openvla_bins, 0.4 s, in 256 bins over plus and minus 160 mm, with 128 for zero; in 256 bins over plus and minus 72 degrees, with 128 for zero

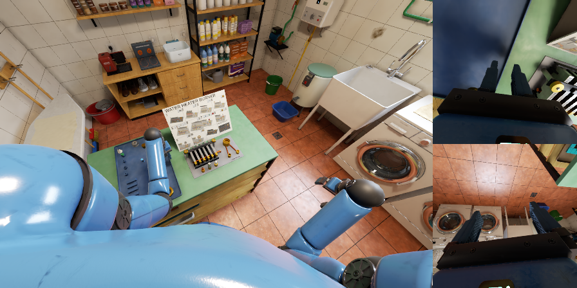R 481 195 608, 30 26 92, -70 -59 40, 94. L -300 86 870, 1 57 82, 82 -47 32, 29. Base. Camera 1718, 0 -57 -82

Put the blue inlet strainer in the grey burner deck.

128 128 128 128 128 128 255 42 124 139 128 114 107 80 128 128 128
